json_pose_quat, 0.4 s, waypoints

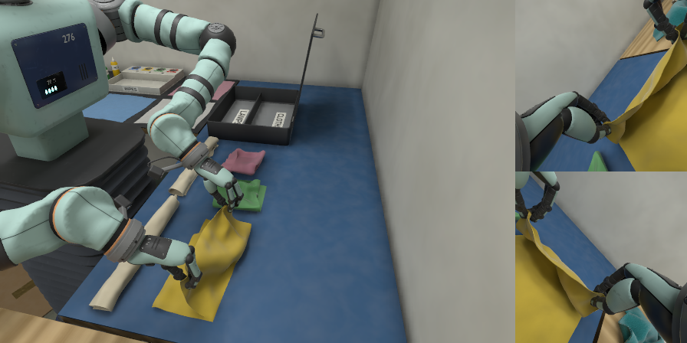R 468 -257 83, 18 7 -98, 97 13 19, 0, tips 12 35 104, 19 42 105, 3 42 105. L 474 -68 83, 20 -1 -98, -97 14 -19, 0, tips 12 -35 103, 18 -46 105, 3 -44 104. Base. Camera 662 -528 527, -21 79 -58, 97 25 0
{"right": {"position": [0.468, -0.257, 0.083], "rotation": [0.044, 0.653, 0.751, 0.085], "gripper": 0.000, "thumb": [0.012, 0.035, 0.104], "index": [0.019, 0.042, 0.105], "middle": [0.003, 0.042, 0.105]}, "left": {"position": [0.474, -0.068, 0.083], "rotation": [0.072, -0.653, 0.751, -0.067], "gripper": 0.000, "thumb": [0.012, -0.035, 0.103], "index": [0.018, -0.046, 0.105], "middle": [0.003, -0.044, 0.104]}, "base": [0.000, 0.000, 0.000]}

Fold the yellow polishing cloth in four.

{"right": {"position": [0.448, -0.258, 0.063], "rotation": [0.064, 0.650, 0.750, 0.101], "thumb": [0.014, 0.046, 0.099], "index": [0.017, 0.032, 0.101], "middle": [0.004, 0.038, 0.103]}, "left": {"position": [0.452, -0.069, 0.063], "rotation": [0.091, -0.651, 0.750, -0.081], "thumb": [0.014, -0.046, 0.100], "index": [0.017, -0.037, 0.101], "middle": [0.003, -0.043, 0.104]}}
